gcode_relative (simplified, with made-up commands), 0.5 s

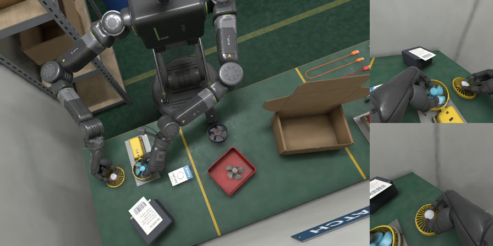R 646 -380 28, 50 43 -75, 65 -76 0, 11, tips 15 28 124, 15 65 125, 6 45 63, -11 43 56, -22 42 51. L 644 -240 45, 4 -69 -73, -100 2 -7, 16, tips 15 -25 124, 15 -69 126, 7 -43 70, -10 -41 62, -22 -39 56. Base. Camera 832 7 998, -34 -4 -94, 19 98 -11

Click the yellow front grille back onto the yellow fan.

T1 G91 G1 X0.4 Y0.9 Z25.4 A0.0 B0.0 C0.0 S0.0
T2 G91 G1 X-10.7 Y23.6 Z56.6 A-1.2 B0.6 C-0.1 S18.8
T2 M100 (thumb) 0.2 2.2 0.0
T2 M100 (index) -0.3 -2.2 0.0
T2 M100 (middle) 0.1 0.8 2.0
T2 M100 (ring) 0.1 1.4 2.6
T2 M100 (little) 1.0 0.2 3.8
